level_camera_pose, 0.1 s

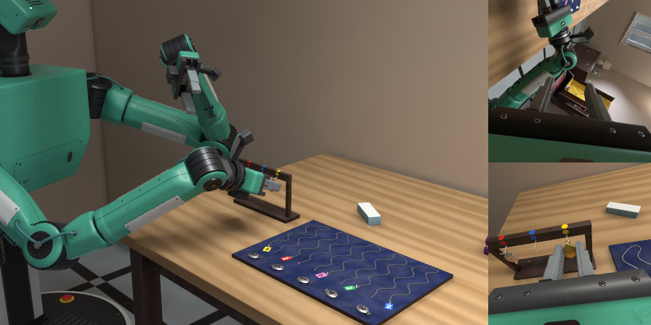R 58 479 1282, 66 40 63, 69 1 -73, 19. L -119 294 1350, 24 41 -88, 27 -90 -34, 48. Camera 1366, 0 31 95, 100 1 0
R515620571566540563569501427019 L470573587524541412527410466048

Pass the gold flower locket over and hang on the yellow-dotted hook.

R515620571567536565569501428015
